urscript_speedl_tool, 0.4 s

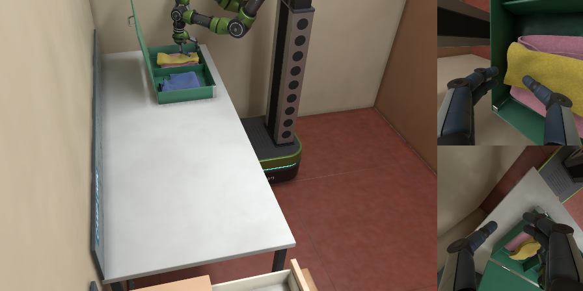R -204 961 2308, 0 100 0, 88 0 -47, 42, tips 0 -31 146, 12 29 147, -12 29 147. L -141 1071 2099, 53 84 13, -81 54 -20, 41, tips 0 30 146, 12 -28 147, -12 -28 147. Base. Camera 1953, 0 65 76, 100 -1 0

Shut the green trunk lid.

speedl(in_tool([0.000, 0.000, 0.000, 0.00, 0.00, 0.00]), a=5) # right
rq_move(169) # right
set_thumb([0.000, 0.000, 0.000]) # right
set_index([0.000, 0.000, 0.000]) # right
set_middle([0.000, 0.000, 0.000]) # right
speedl(in_tool([0.003, -0.019, -0.039, -0.14, 0.00, 0.00]), a=5) # left
rq_move(175) # left
set_thumb([0.000, 0.000, 0.000]) # left
set_index([0.000, 0.000, 0.000]) # left
set_middle([0.000, 0.003, 0.000]) # left
set_base([0.000, 0.000, 0.000])
